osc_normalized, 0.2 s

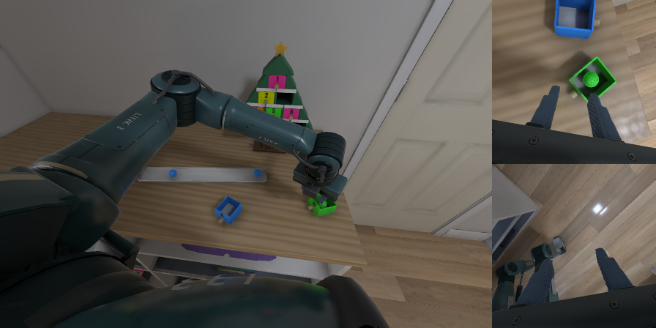R 248 -420 117, -1 0 -100, -26 -97 0, 60. L 474 1 73, 31 -7 -95, -22 -98 0, 40. Base. Head 26 43. Camera 104 36 488, 66 32 -68, 44 -90 0

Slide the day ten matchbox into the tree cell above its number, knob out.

[0.000, 0.000, 0.000, 0.000, 0.000, 0.000, -0.09, -0.060, 0.059, -0.012, -0.081, -0.164, -0.532, 0.27, 0.000, 0.000, 0.000, 0.000, 0.000]
